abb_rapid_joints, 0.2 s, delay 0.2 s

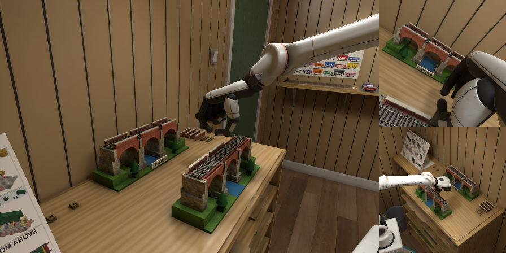R joints -9 -7 116 12 34 -30, 592 154 149, 8 12 -99, 95 30 12, 0, tips 24 51 155, 26 82 157, 9 60 104, -14 57 93, -30 56 85. Torso joints 423. Base. Camera 72 667 417, 74 -59 -32, -62 -79 2
MoveAbsJ [-9.1,-7.1,116.4,12.1,33.8,-30.3], vmax, fine, tool0;
g_MoveTo 0.0;
Set_thumb [24.4,51.4,154.8];
Set_index [25.5,82.4,156.6];
Set_middle [8.9,60.5,104.0];
Set_ring [-13.7,56.5,93.0];
Set_little [-30.4,55.5,84.6];
Set_torso [423.4];
Set_base [0.0,0.0,0.0];

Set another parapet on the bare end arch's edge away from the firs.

MoveAbsJ [-0.4,6.2,106.2,25.9,32.8,-49.9], vmax, fine, tool0;
g_MoveTo 0.2;
Set_thumb [24.6,51.3,154.8];
Set_index [25.3,81.2,157.2];
Set_middle [8.8,61.3,105.4];
Set_ring [-13.8,56.6,93.3];
Set_little [-30.3,55.7,84.7];
Set_base [0.1,0.0,0.0];
